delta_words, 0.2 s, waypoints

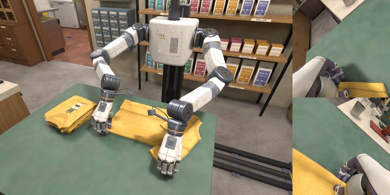R -186 577 558, 1 100 3, -37 4 -93, 13, tips 15 32 124, 21 60 126, 4 61 125, -13 61 122, -28 63 109. L 68 577 371, 1 100 3, 37 -3 93, 21, tips 15 -28 124, 21 -66 125, 4 -63 125, -13 -66 121, -27 -67 110. Base. Camera 592, 0 58 82, 100 0 0

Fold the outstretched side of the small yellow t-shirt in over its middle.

R right 1 down 1 away 3 tipaway 0 close 9t500504500i500493500m500495500r500495500l500494500 L right 2 down 1 away 3 tipaway 0 close 6t500498500i500504500m500505500r500504500l500506500
